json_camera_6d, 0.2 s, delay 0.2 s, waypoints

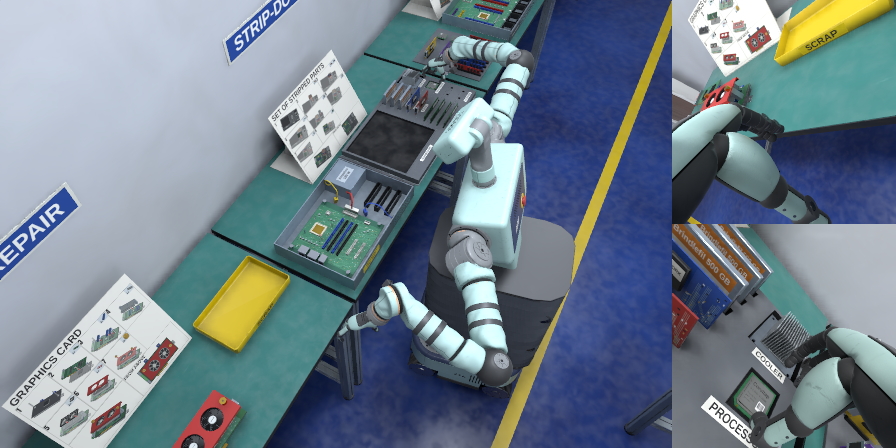R 397 -593 2210, 3 58 81, -87 -39 31, 37, tips 15 7 100, 12 77 102, 5 37 62. L 64 304 1511, 6 59 80, 98 -18 6, 81, tips 13 10 103, 18 -89 104, 3 -90 105. Base. Camera 1511, -6 -59 -80
{"right": {"position": [0.397, -0.593, 2.210], "rotation": [-0.500, 0.715, -0.489, -0.866, -0.390, 0.314], "gripper": 0.037, "thumb": [0.015, 0.007, 0.100], "index": [0.012, 0.077, 0.102], "middle": [0.005, 0.037, 0.062]}, "left": {"position": [0.064, 0.304, 1.511], "rotation": [-0.183, -0.782, 0.595, 0.981, -0.184, 0.059], "gripper": 0.081, "thumb": [0.013, 0.010, 0.103], "index": [0.018, -0.089, 0.104], "middle": [0.003, -0.090, 0.105]}, "base": [0.000, 0.000, 0.000]}

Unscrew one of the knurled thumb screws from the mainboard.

{"right": {"position": [0.396, -0.593, 2.210], "rotation": [-0.500, 0.715, -0.489, -0.866, -0.390, 0.314], "gripper": 0.058, "thumb": [0.014, -0.010, 0.103], "index": [0.013, 0.088, 0.103], "middle": [0.005, 0.037, 0.062]}, "left": {"position": [0.064, 0.304, 1.511], "rotation": [-0.183, -0.786, 0.591, 0.981, -0.181, 0.063], "gripper": 0.081, "thumb": [0.013, 0.010, 0.103], "index": [0.018, -0.089, 0.104], "middle": [0.003, -0.090, 0.105]}, "base": [0.000, 0.000, 0.001]}
